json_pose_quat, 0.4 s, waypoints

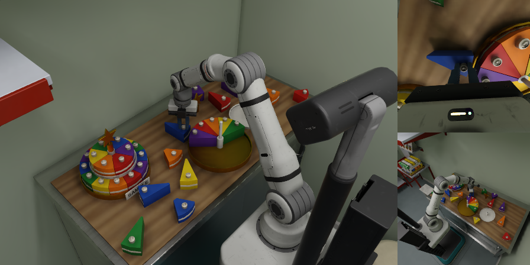R 613 -95 975, 0 0 -100, -79 -61 0, 18. Base. Camera -180 646 1941, 51 -53 -68, -72 -69 0
{"arm": {"position": [0.613, -0.095, 0.975], "rotation": [0.001, 0.898, -0.439, -0.001], "gripper": 0.018}, "base": [0.000, 0.000, 0.000]}

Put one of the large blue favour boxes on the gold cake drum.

{"arm": {"position": [0.606, -0.099, 1.047], "rotation": [0.001, 0.902, -0.431, -0.001], "gripper": 0.015}}
